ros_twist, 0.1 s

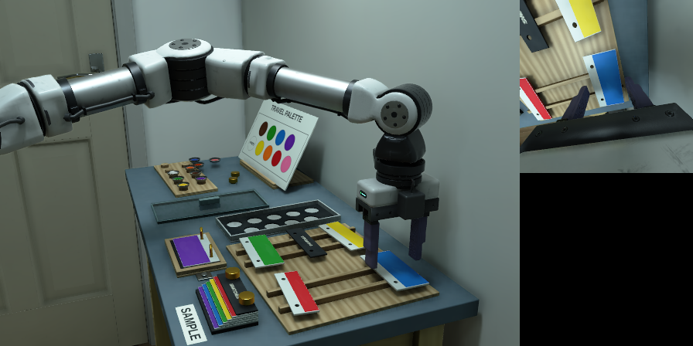R 838 -141 43, 0 0 -100, 100 3 0, 65. Base. Camera 460 -749 407, 26 91 -31, 96 -28 -2

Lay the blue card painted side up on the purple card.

twist: {linear: {x: -0.001, y: -0.001, z: -0.027}, angular: {x: 0.00, y: 0.00, z: 0.00}}
gripper: {position: 0.065}
cmd_vel: {linear: {x: 0.000, y: 0.000}, angular: {z: 0.00}}
